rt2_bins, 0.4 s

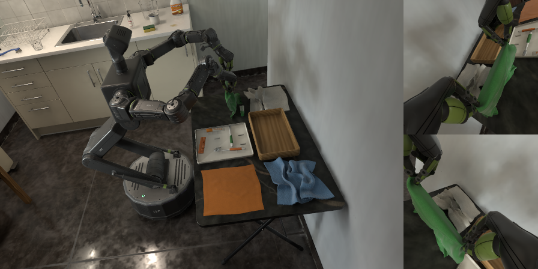R 570 -62 187, 0 0 -100, 95 30 0, 0, tips 16 37 125, 24 48 125, 7 49 126, -10 43 56, -22 42 51. L 570 143 185, 0 1 -100, -82 57 1, 0, tips 16 -45 124, 26 -52 126, 7 -49 126, -10 -43 56, -22 -41 51. Base. Camera 547 -1335 1029, -10 74 -66, 99 0 -15

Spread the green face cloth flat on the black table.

0 98 128 102 128 128 128 255 128 128 128 128 128 128 128 128 128 128 128 128 128 128 128 98 129 102 128 128 128 255 128 128 128 128 128 128 128 128 128 128 128 128 128 128 128 128 128 128
